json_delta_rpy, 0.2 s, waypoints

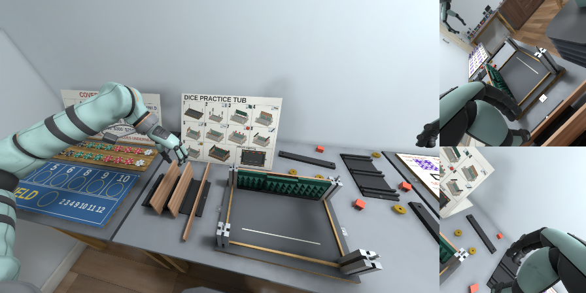R 430 -330 320, -1 0 -100, 100 0 -1, 40, tips 12 13 105, 20 66 105, 6 66 105. L 432 215 194, 0 1 -100, 0 100 1, 22, tips 13 -22 105, 20 -56 105, 6 -57 105. Base. Camera 170 13 516, 72 17 -67, 20 -98 -4

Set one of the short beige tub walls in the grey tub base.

{"right": {"position": {"x": -1.0, "y": 4.4, "z": 1.8}, "rotation": {"roll": -0.2, "pitch": -0.1, "yaw": 0.1}, "thumb": {"thumb_x": 0.1, "thumb_y": -0.2, "thumb_z": 0.0}, "index": {"index_x": 0.0, "index_y": 0.1, "index_z": 0.0}, "middle": {"middle_x": 0.0, "middle_y": 0.1, "middle_z": 0.0}}, "left": {"position": {"x": -0.8, "y": 4.3, "z": -0.3}, "rotation": {"roll": -0.5, "pitch": -0.1, "yaw": 0.0}, "thumb": {"thumb_x": 0.2, "thumb_y": 0.1, "thumb_z": 0.0}, "index": {"index_x": 0.0, "index_y": -0.1, "index_z": 0.0}, "middle": {"middle_x": 0.0, "middle_y": -0.1, "middle_z": 0.0}}}
